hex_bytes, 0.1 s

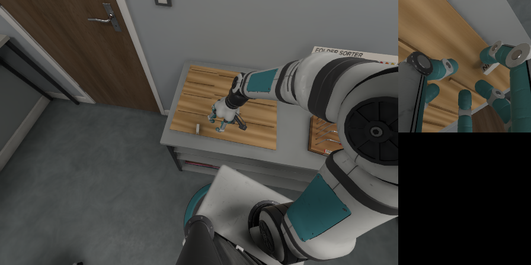R 87 647 369, -25 97 5, -91 -25 33, 31, tips 0 -27 147, 41 -13 147, 13 18 147, -13 18 147, -41 -13 147. Base. Camera 765, 0 90 43, 100 0 0

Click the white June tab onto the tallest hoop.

84A90E8A980B839715CD0800800800800800800800800800800800800800800800800800800
